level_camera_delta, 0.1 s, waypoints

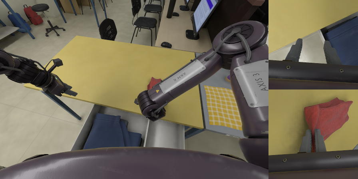R 120 562 308, 16 74 65, 18 -67 72, 7. L -322 450 303, 23 94 25, 72 1 -69, 47. Base. Head 0 55. Camera 739, 0 82 57, 100 0 0

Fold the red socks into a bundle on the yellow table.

R500494500500500500529 L501500500500502500500 B500500500 E500499
